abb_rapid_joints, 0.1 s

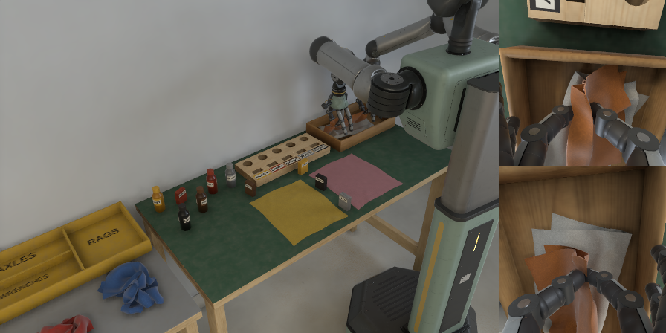R joints 99 19 -126 77 -57 14 -38, 625 -161 88, 5 1 -100, -99 -14 -5, 0, tips 0 -7 143, 23 78 145, 0 5 148, -23 77 145. L joints 98 3 -122 72 -61 14 -10, 599 24 91, 5 1 -100, 99 15 5, 0, tips 0 12 146, 23 -89 140, 0 -5 147, -23 -78 145. Torso joints 776. Base. Camera -824 1104 1083, 75 -34 -57, -45 -89 -6
T_ROB_R: MoveAbsJ [99.4,19.1,-126.3,76.8,-57.1,13.5,-38.4], vmax, fine, tool0;
T_ROB_R: g_MoveTo 0.0;
T_ROB_R: Set_thumb [0.0,-6.8,143.0];
T_ROB_R: Set_index [23.0,78.0,144.6];
T_ROB_R: Set_middle [0.0,5.4,148.3];
T_ROB_R: Set_ring [-23.0,77.4,145.1];
T_ROB_L: MoveAbsJ [97.6,2.8,-122.5,72.1,-60.8,13.6,-10.0], vmax, fine, tool0;
T_ROB_L: g_MoveTo 0.0;
T_ROB_L: Set_thumb [0.0,12.1,145.7];
T_ROB_L: Set_index [23.0,-88.7,140.2];
T_ROB_L: Set_middle [0.0,-4.7,147.2];
T_ROB_L: Set_ring [-23.0,-77.5,145.3];
Set_torso [776.4];
Set_base [0.0,0.0,0.0];

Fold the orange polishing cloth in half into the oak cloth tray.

T_ROB_R: MoveAbsJ [99.0,20.2,-126.2,79.5,-57.8,13.2,-37.4], vmax, fine, tool0;
T_ROB_R: Set_thumb [0.0,22.2,123.9];
T_ROB_R: Set_index [23.0,78.2,144.4];
T_ROB_R: Set_middle [0.0,-42.4,106.3];
T_ROB_R: Set_ring [-23.0,78.0,145.3];
T_ROB_L: MoveAbsJ [97.5,3.1,-123.0,74.6,-60.1,14.2,-8.2], vmax, fine, tool0;
T_ROB_L: Set_thumb [0.0,-22.5,123.0];
T_ROB_L: Set_index [23.0,-89.7,139.6];
T_ROB_L: Set_middle [0.0,42.5,106.2];
T_ROB_L: Set_ring [-23.0,-77.7,144.5];
